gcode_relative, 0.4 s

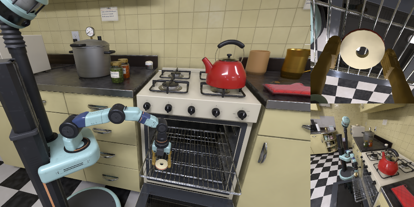R 408 -208 578, 0 0 -100, 70 -71 0, 65. Camera 57 -730 1194, 47 78 -41, 85 -53 -1

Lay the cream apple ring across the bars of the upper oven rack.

G91 G1 X0.0 Y0.0 Z-3.7 A0.0 B0.0 C0.0 S64.0
